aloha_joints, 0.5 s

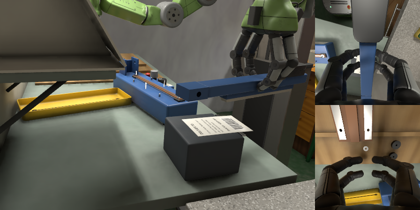R joints 9 20 27 60 133 137 -47, 585 -254 54, 0 7 -100, -98 21 1, 19, tips 18 -17 131, 18 17 131, -18 17 130, -18 -17 130. L joints 26 -7 82 39 118 151 1, 483 395 160, 0 0 -100, 1 100 0, 29, tips 18 22 146, 18 -23 146, -18 -23 146, -18 22 146. Torso joints 821. Base. Camera 926 731 292, -50 -79 -35, -85 52 5
[0.459, -0.120, 1.430, 0.681, 2.054, 2.632, 0.015, 0.23, 0.018, 0.022, 0.146, 0.018, -0.023, 0.146, -0.018, -0.023, 0.146, -0.018, 0.022, 0.146, 0.149, 0.342, 0.479, 1.051, 2.317, 2.390, -0.813, 0.15, 0.018, -0.017, 0.131, 0.018, 0.017, 0.131, -0.018, 0.017, 0.130, -0.018, -0.017, 0.130, 0.821, 0.000, 0.000, 0.000]

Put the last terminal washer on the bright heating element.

[0.459, -0.121, 1.434, 0.679, 2.051, 2.635, 0.012, 0.11, 0.018, -0.011, 0.129, 0.019, 0.023, 0.118, -0.017, 0.023, 0.118, -0.017, -0.024, 0.117, 0.163, 0.353, 0.443, 1.051, 2.355, 2.328, -0.786, 0.15, 0.018, -0.017, 0.131, 0.018, 0.018, 0.131, -0.018, 0.016, 0.130, -0.018, -0.016, 0.130, 0.821, 0.000, 0.000, 0.000]
